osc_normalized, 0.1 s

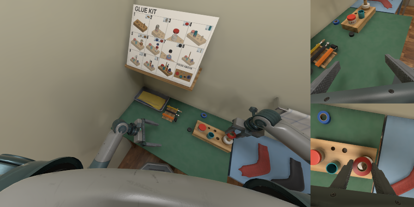R 410 -463 128, 10 -4 -99, -39 -92 0, 51. L 364 13 119, 15 -75 -65, -98 -19 0, 127. Base. Head 6 54. Camera 125 5 799, 58 6 -81, 10 -100 0

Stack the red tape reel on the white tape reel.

[-0.016, -0.009, -0.012, 0.000, 0.000, 0.000, 0.27, 0.000, 0.000, 0.000, 0.000, 0.000, 0.000, -0.98, 0.000, 0.000, 0.000, 0.000, 0.000]
